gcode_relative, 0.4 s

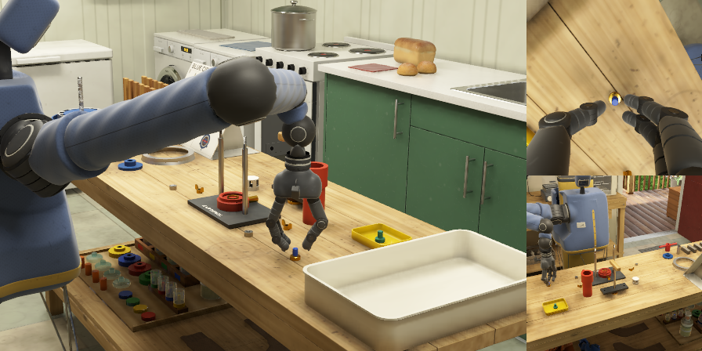R 607 -404 44, -1 0 -100, -79 61 0, 28, tips 0 -25 177, 15 25 178, -15 25 178. Camera -332 -1966 742, 46 84 -28, 88 -48 0

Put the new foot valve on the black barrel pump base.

G91 G1 X0.4 Y-0.4 Z-13.5 A0.0 B0.0 C0.0 S20.2
M100 (thumb) 0.0 4.5 -1.2
M100 (index) 0.0 -3.1 -0.5
M100 (middle) 0.0 -2.6 -0.5
